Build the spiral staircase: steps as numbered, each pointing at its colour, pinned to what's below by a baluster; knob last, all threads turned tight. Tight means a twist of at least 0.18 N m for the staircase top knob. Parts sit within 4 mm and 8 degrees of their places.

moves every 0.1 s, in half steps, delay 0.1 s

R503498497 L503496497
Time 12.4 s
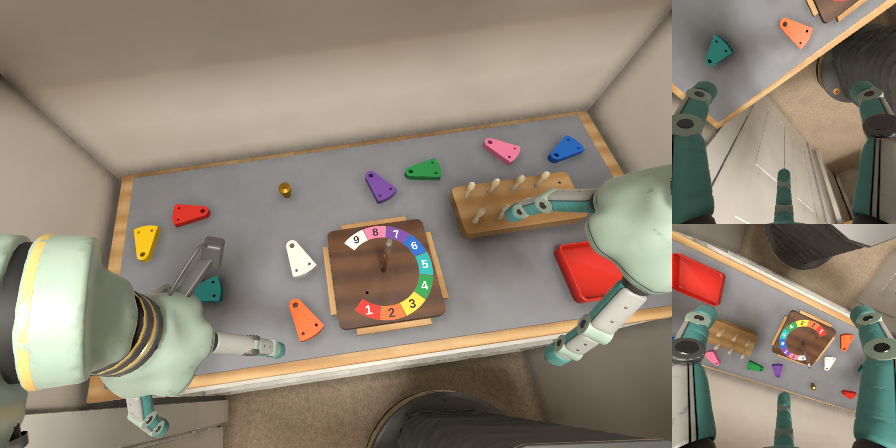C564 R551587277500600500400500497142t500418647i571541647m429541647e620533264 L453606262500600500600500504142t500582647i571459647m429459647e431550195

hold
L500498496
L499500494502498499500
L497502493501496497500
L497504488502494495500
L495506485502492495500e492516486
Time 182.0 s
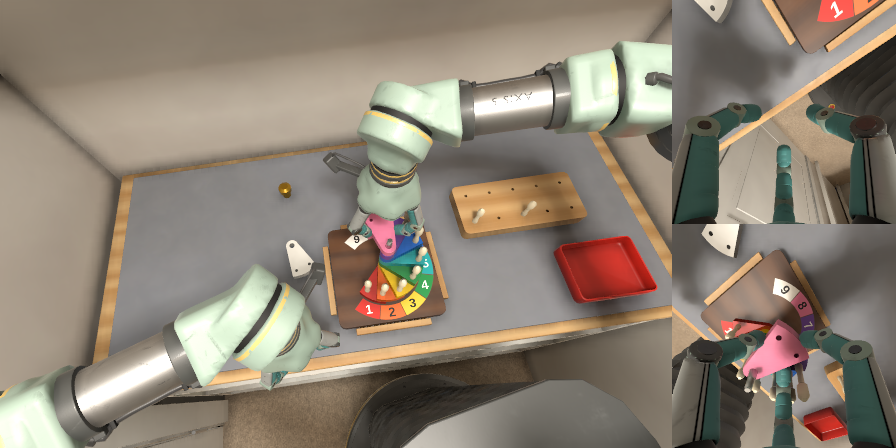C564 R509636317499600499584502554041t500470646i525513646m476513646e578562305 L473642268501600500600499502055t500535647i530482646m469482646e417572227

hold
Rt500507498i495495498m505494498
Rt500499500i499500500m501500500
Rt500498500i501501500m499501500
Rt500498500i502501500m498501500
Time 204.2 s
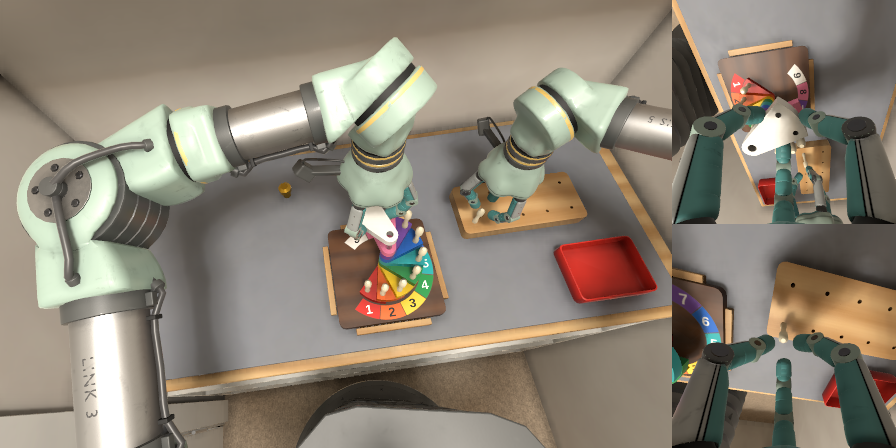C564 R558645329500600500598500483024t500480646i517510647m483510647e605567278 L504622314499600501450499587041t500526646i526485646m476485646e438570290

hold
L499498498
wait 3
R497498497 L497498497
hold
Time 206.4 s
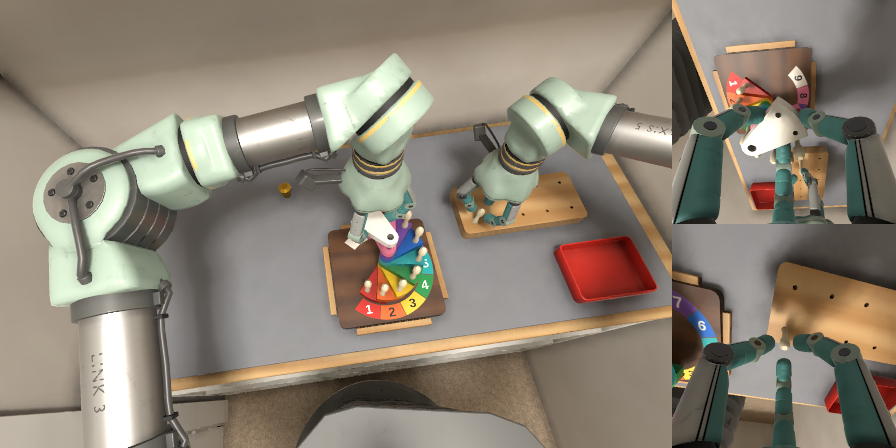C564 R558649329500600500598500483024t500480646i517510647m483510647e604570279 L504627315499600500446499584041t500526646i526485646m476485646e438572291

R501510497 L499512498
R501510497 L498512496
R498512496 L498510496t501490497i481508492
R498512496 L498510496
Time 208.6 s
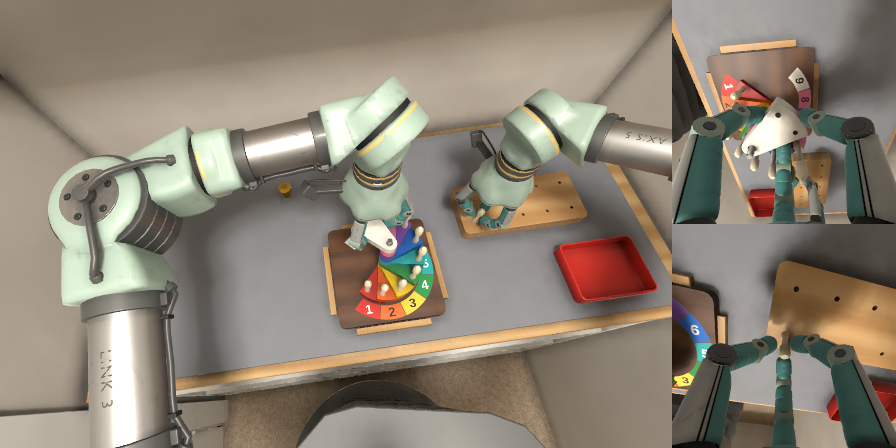C564 R558653329500600500598500483016t500484646i514508647m487508647e605572280 L504633315499600500446499584043t500527647i527484647m475485646e438577292

Rt500505500i495497500m505497500 Li502499500m498499500
Rt500506500i495497500m505497500
Rt500502499i497498498m503498498 Lt500503500
Rt500507496i491495494m509495494 Lt500503500i499501500
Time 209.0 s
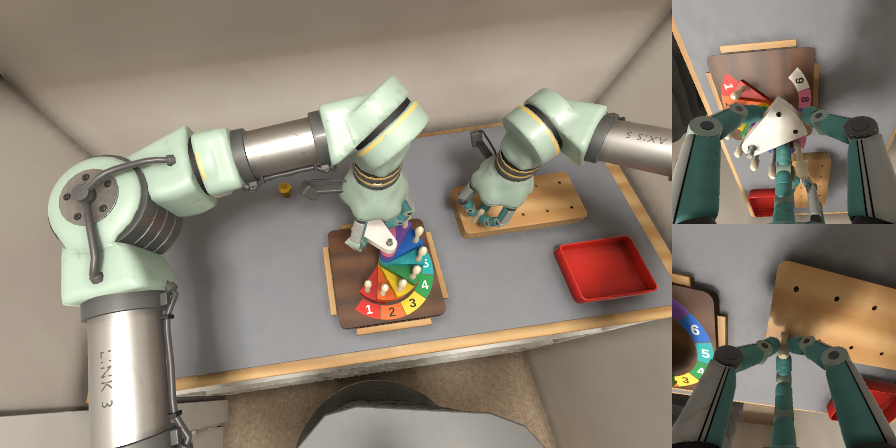C564 R558653329500600500598500483009t500487648i511506648m489506648e605572280 L504632315499600500446499584048t500530647i529482647m473484646e438577292

Rt500511493i485491489m515491489 Lt500503500i499501500m499500500
Rt500513493i484491489m516491489
hold
hold
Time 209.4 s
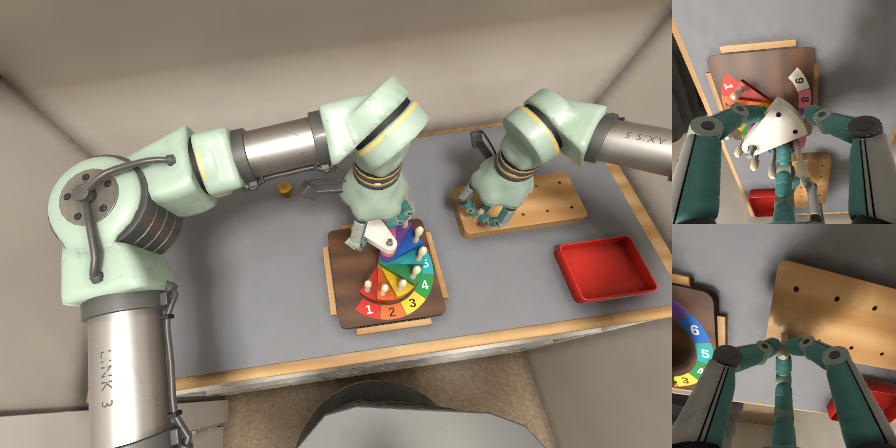C564 R558653329500600500598500483007t500488646i510505646m491505646e605572280 L504632315499600500446499584050t500533647i528483647m472484646e438577292

L498486496
L498464496
L499440498
L499420498
L483436512500502500500
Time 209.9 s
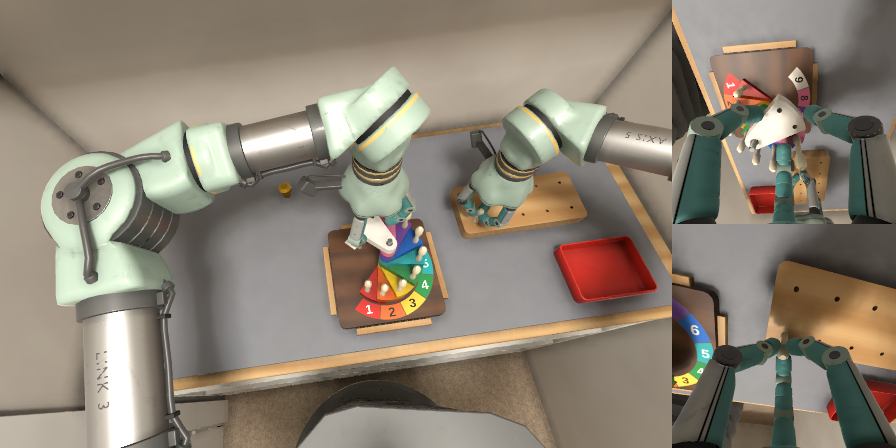C564 R558653329500600500598500483007t500488646i510505646m491505646e605572280 L503628315499600500446499584050t500533647i528483647m472484646e438574291

L453476537500506500500
R499486498 L423526562500510500500
R499466498 L402562580500514500500
R497444499 L395582588500516500500
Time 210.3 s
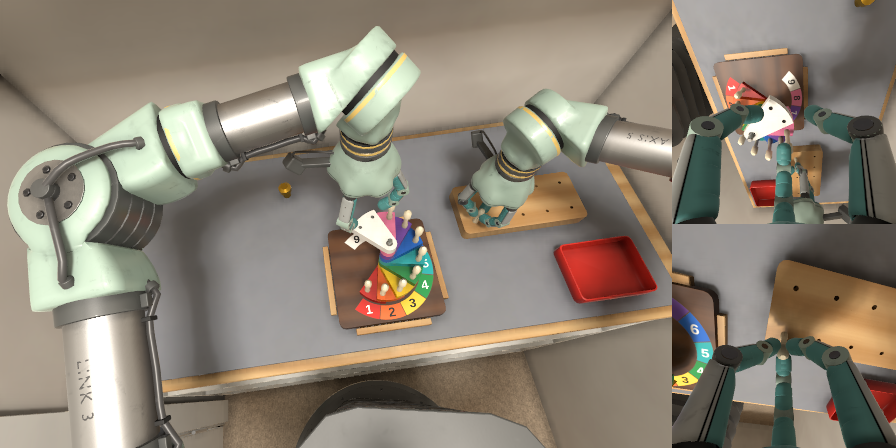C564 R558653329500600500598500483007t500488646i510505646m491505646e605572280 L498623319499600500448499586050t500533647i528483647m472484646e435570289

R498428496 L392588587500516500500
R491420480500498500500 L392590587502516499500
R475418454500496500500 L392590587502516499500
R455422421500492500500 L394590586502514499500
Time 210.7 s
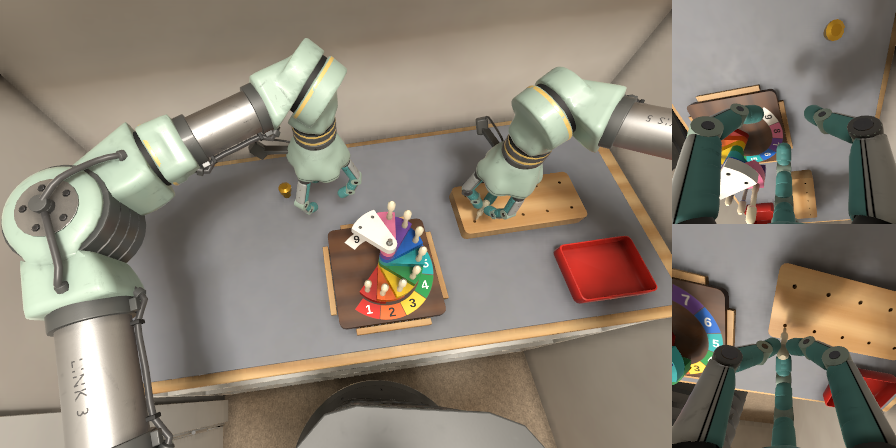C564 R557643329500600500598500483007t500488646i510505646m491505646e605566278 L482636334499600499456500590050t500533647i528483647m472484646e428577289

R438428392500490500500 L398586584502514499500
R427434373500488500500 L412574571502512499500
R422436362497486499500 L433556555502510499500
R421438360497486499500e475444483 L457536535
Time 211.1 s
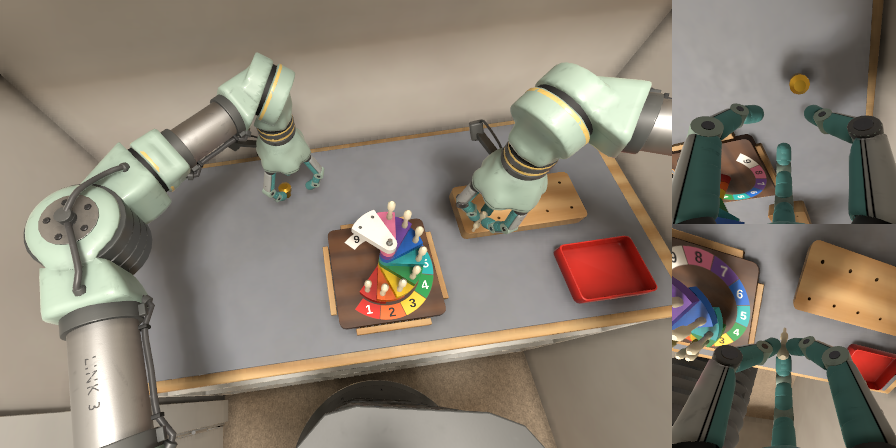C564 R549632314500600501599500488007t500488646i510505646m491505646e606557274 L465651348500600499463501593050t500533647i528483647m472484646e426586289

R420438358497486499500 L477516517503504501500
R419440361500486500500
R417438362500486500500 L497498499
R409438388498482501500
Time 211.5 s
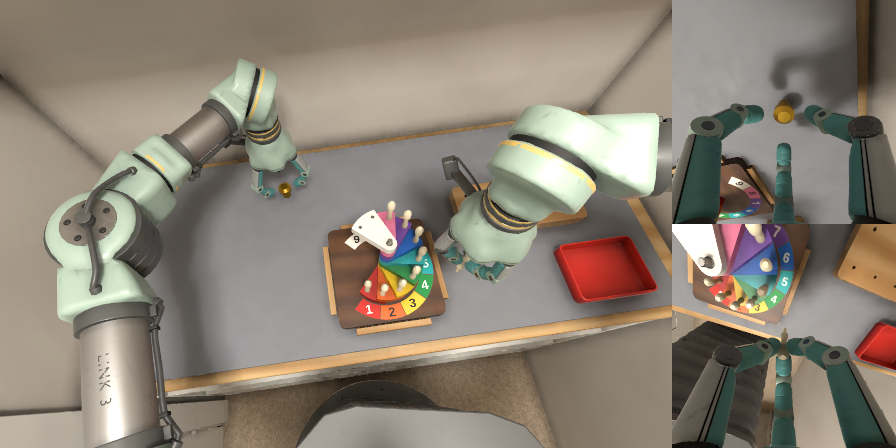C564 R536622292500600500600500495007t500488646i510505646m491505646e601548271 L460656353500600500466500594050t500533647i528483647m472484646e427589290

R398436430498480501500
R397444496498478501500
R409458566498480501500
R428474616498482501500
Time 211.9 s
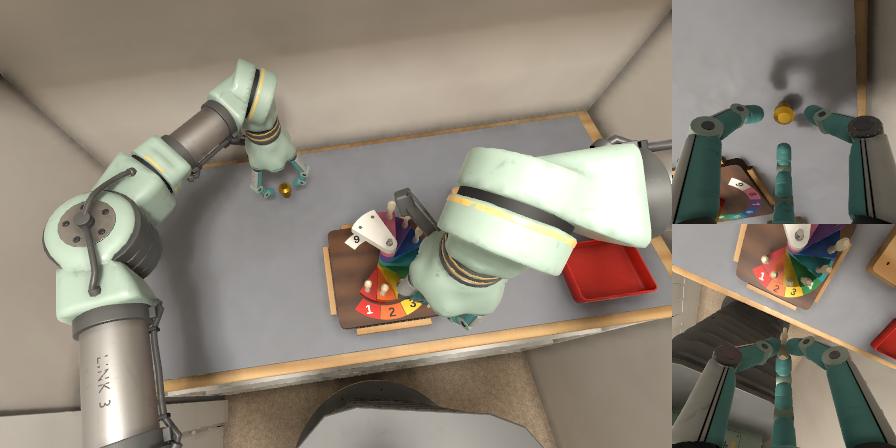C564 R520612279500600501600500506007t500488646i510505646m491505646e589541271 L460655352500600500466500594050t500533647i528483647m472484646e427589290

R444486647500484500500
R454494655501484502500i485491491m515493491
R459500651503486501500 L503496497
R469514624503488501500
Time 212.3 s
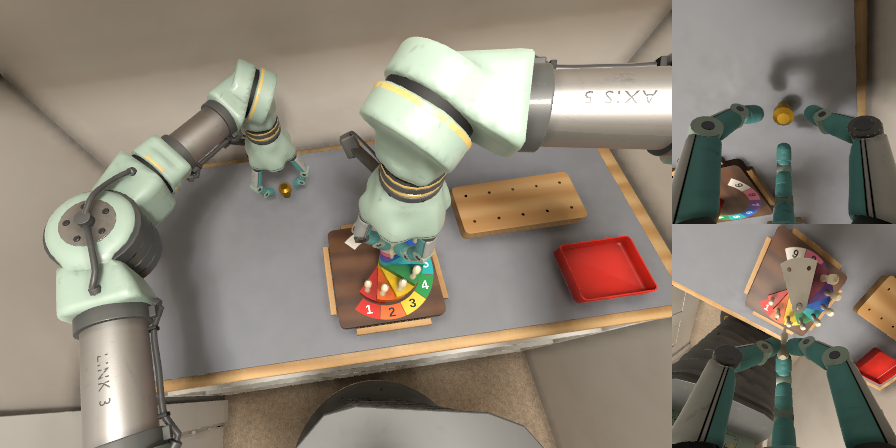C564 R509609300501600499599500515007t500488646i510505646m491505646e575543275 L460656353500600500466500594050t500533647i528483647m472484646e427589290

R480530582
R490536542
hold
hold
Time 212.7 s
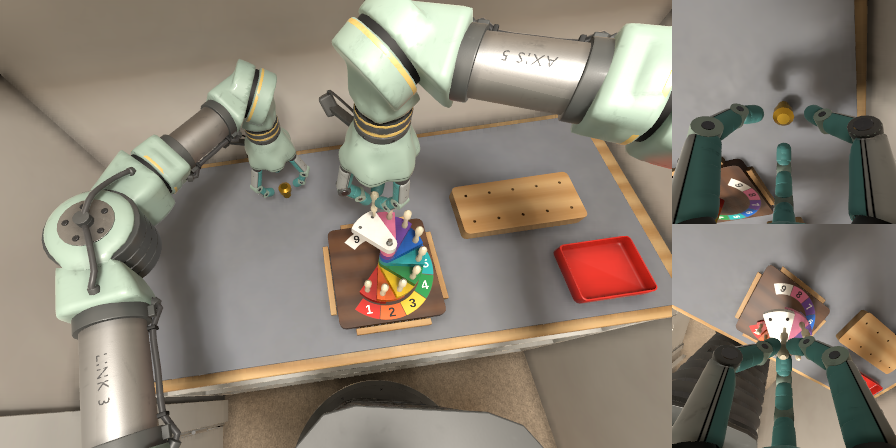C564 R504613316500600499598500520007t500488646i510505646m491505646e565549279 L459656353500600500466500594050t500533647i528483647m472484646e427589290

hold
hold
hold
hold
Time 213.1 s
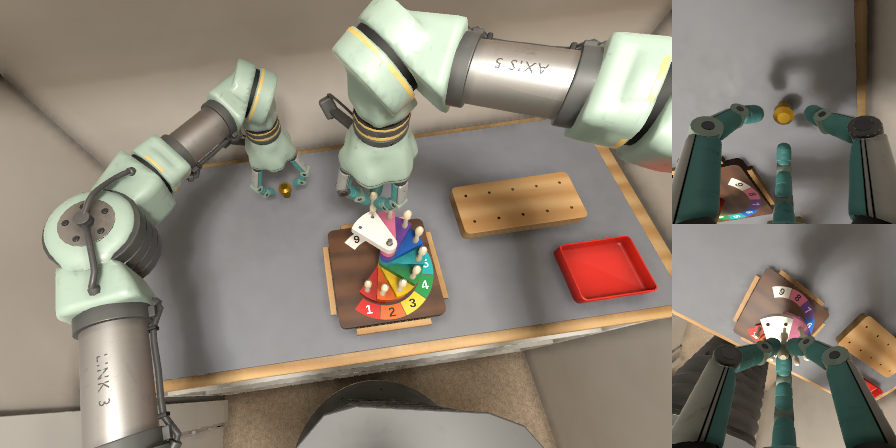C564 R504615317500600500598500520007t500488646i510505646m491505646e564550280 L460656353500600500466500594050t500533647i528483647m472484646e427589290

R504498498
R505498498 L505496496
hold
L505496496
hold
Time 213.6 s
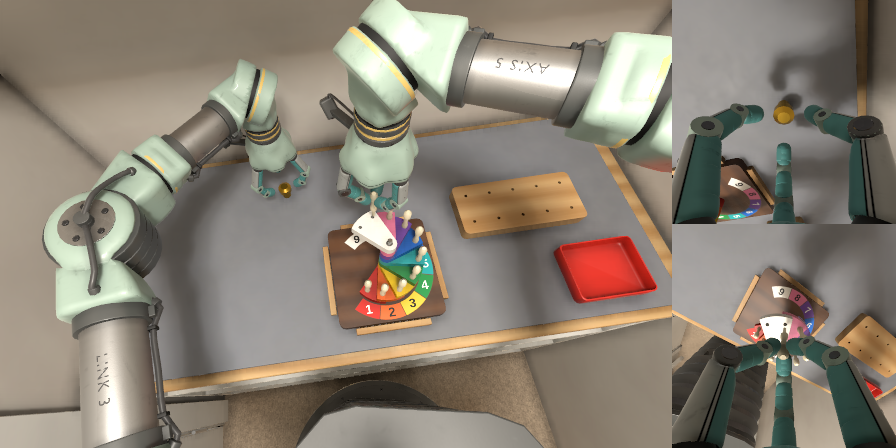C564 R505615317500600500598500521007t500488646i510505646m491505646e565550280 L460656353500600500466500594050t500533647i528483647m472484646e427589290

R503498497
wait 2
R504500498 L503498497t500499500i499501500m501500500
R503504501499500503500 L503502497t500495499i494504499m505503499
R502506504497500503500 L503506497t500496500i497502500m502501500
R502508504 L501510497t500496499i496502499m503502499
R501510502497500503500 L501512497t500492498i491505497m509505497
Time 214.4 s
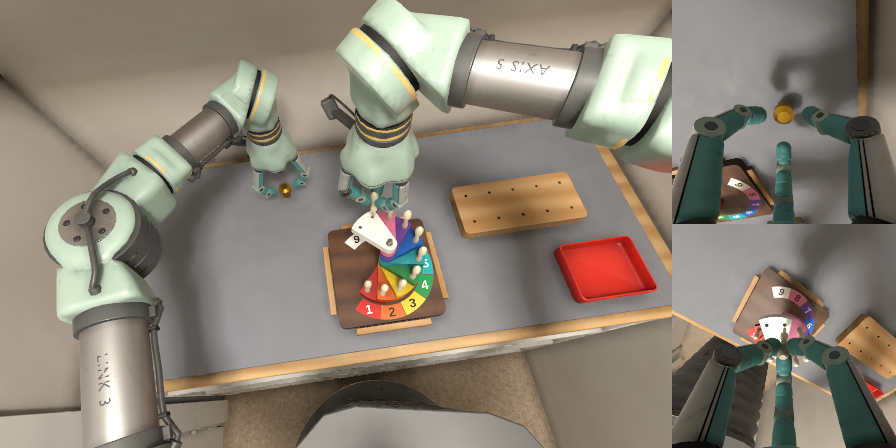C564 R505616318499600500598501521007t500488646i510505646m491505646e565551280 L460656352500600500466500594043t500530646i525486646m475485646e427589290

R502512499 L501512497t500499500i498501500m501501500
R504512498 L501510497t500496499i495503498m505503499
R505512498 L503510497t500504501i505497502m496498502
R505512498 L503510497t500503501
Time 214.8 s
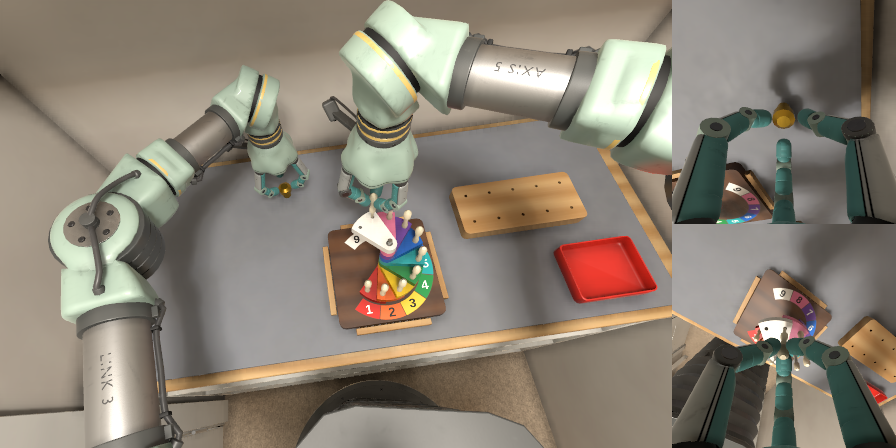C564 R505618318498600498598502520007t500488646i510505646m491505646e565552281 L460658353500600500466500594034t500526646i520488645m478487645e427591290

R505512498 L503510497
R505512498 L501510497
R505514498 L501510497
R505514498 L500512496
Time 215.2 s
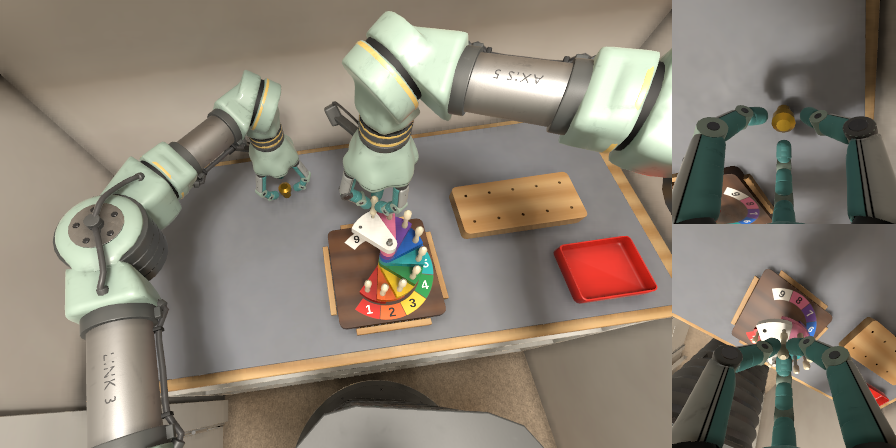C564 R505620318498600498598502521007t500488646i510505646m491505646e566554282 L460661353500600500466500594041t500528646i524486647m476486646e427592290

R504514498 L503512497
R504510498
L501504497
hold
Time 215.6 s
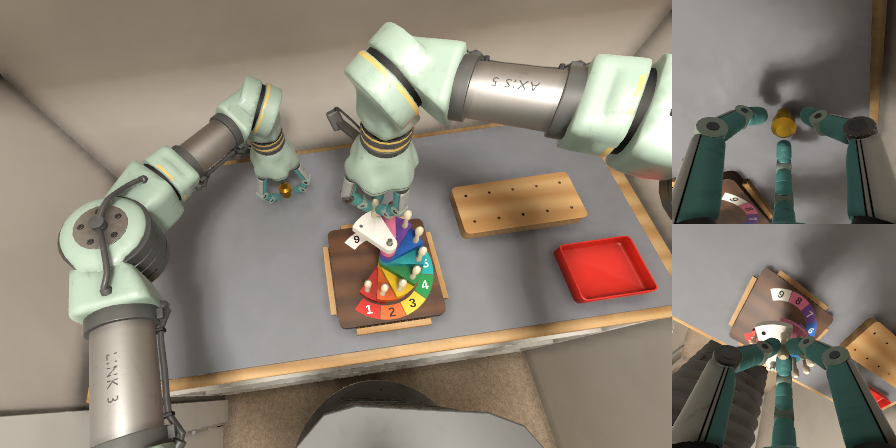C564 R506622318498600498598502520007t500488646i510505646m491505646e567555282 L460663353500600500466500594041t500528646i525486647m476486646e428593290

hold
hold
hold
Rt500506497i492495496m508496496 Lt500495500i496503500m504502500
Rt500501500i499500500m501500500
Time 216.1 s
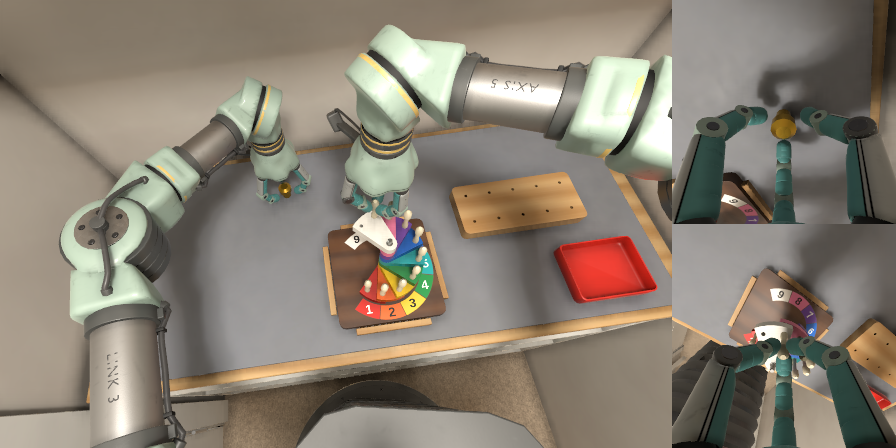C564 R506623318498600498598502520007t500488646i510505646m491505646e567555282 L460663353500600500466500594041t500528646i525486647m476486646e428594290

Rt500498500i501501500m499501500 Lt500495500i496503500
Rt500497500i502501500m498501500 Lt500495500i495503500m504502500
Rt500496499i503501499m497502499 Lt500495500i495502500m504502500
Lt500495500i495502500m504502500
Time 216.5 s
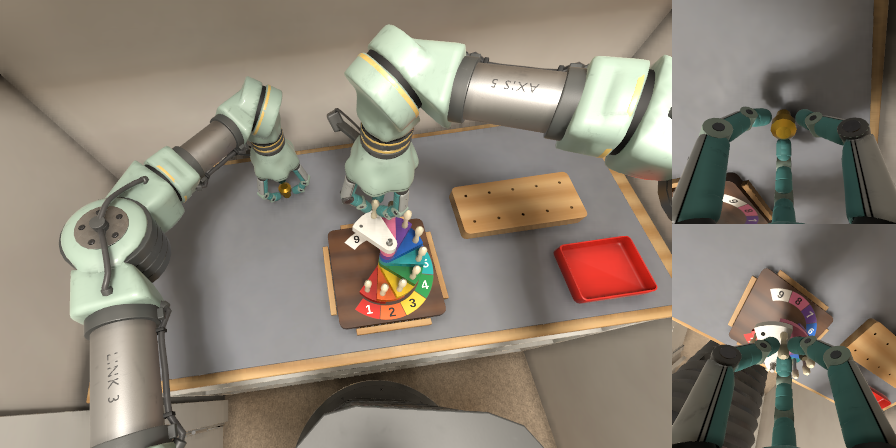C564 R506623318498600498598502520011t500485647i512507647m489506647e567555282 L460663353500600500466500594031t500522647i520489647m479488646e428594290

Rt500499500i503502500m497502500 Lt500495500i495503500m504502500
Lt500498499i496503498m503502499
Rt500500501 Lt500493496i490506494m509506495
Lt500488494i484510491m515509492
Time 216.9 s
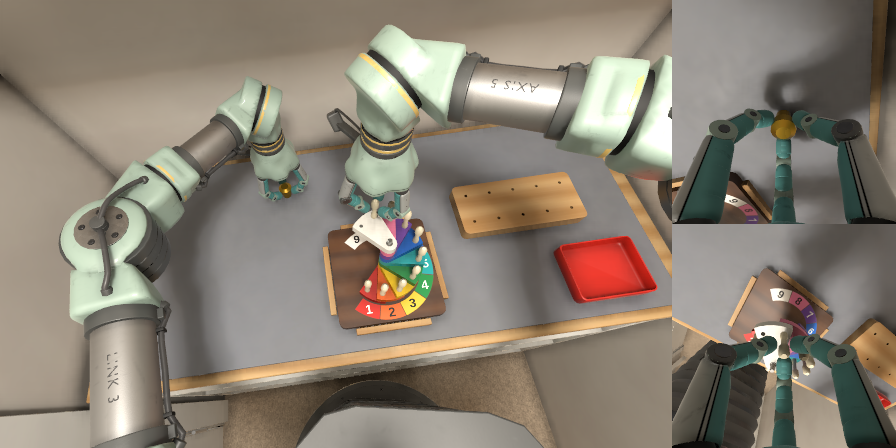C564 R506623318498600498598502520017t500483646i514508646m486508646e567555282 L460663353500600500466500594025t500519647i517489648m482489647e428594290

Rm499500500 Lt500487494i484510491m516509491
hold
R503484497
R503462497 Lm515508492
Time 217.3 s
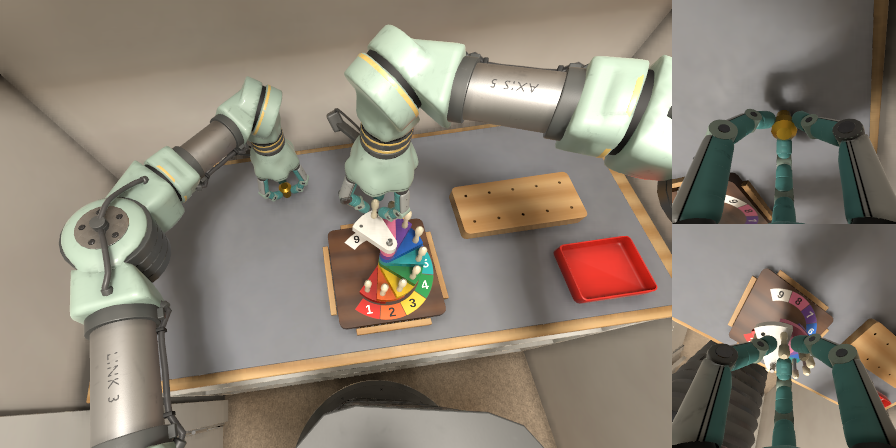C564 R506623318498600498598502520018t500483647i515509647m485508646e567555282 L460663353500600500466500594023t500519646i516490646m483490646e428594290

R523450496
R557456496
R603480495502500499500
R640508493
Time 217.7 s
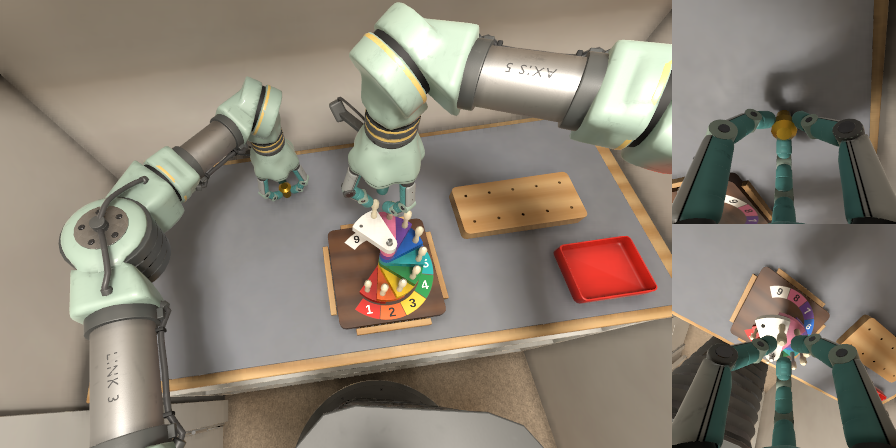C564 R508617318498600498598502521018t500483647i515509647m485508646e569552281 L460663353500600500466500594023t500519646i516490646m483490646e428594290

R660528493 L505484496
R668538492 L504462494
R668542492501500497500 L508436474500498500500
R669544491 L518418443500496500500
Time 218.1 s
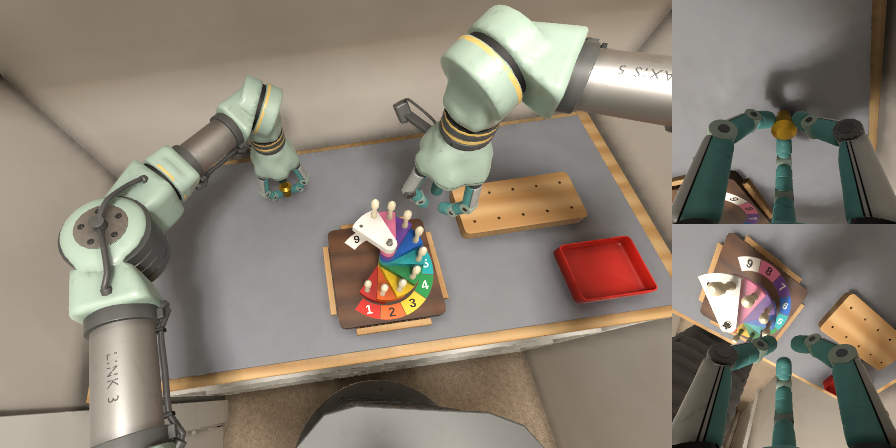C564 R531620318498600499598502521018t500483647i515509647m485508646e590552278 L460662352500600500466500594023t500519646i516490646m483490646e427593290

R665542491 L530408412500492500500
R661540491501500497500e609526455 L538404390500490500500
R642536493e588522458 L544406379500490500500
R611528493 L549406376497490499500
